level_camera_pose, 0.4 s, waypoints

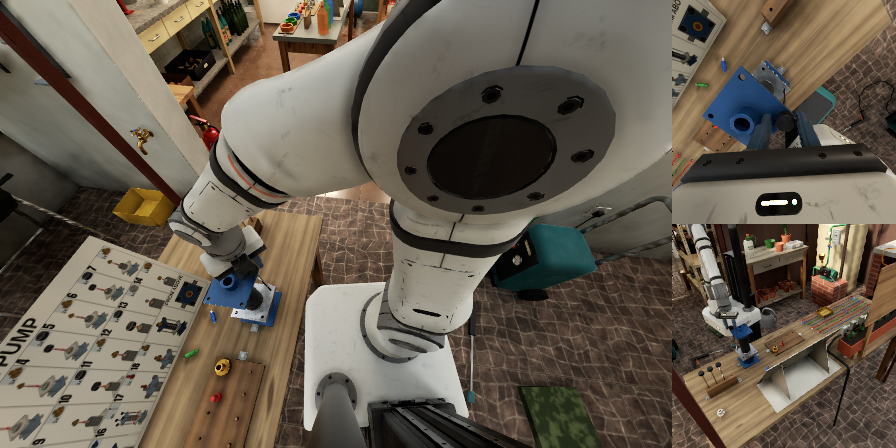R -205 516 187, 0 100 -1, 76 0 65, 35. Base. Camera 788, 0 85 52, 100 0 0
R449629297500600499576500565035 B500500500

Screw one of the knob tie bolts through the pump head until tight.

R449629297501600500554500584035
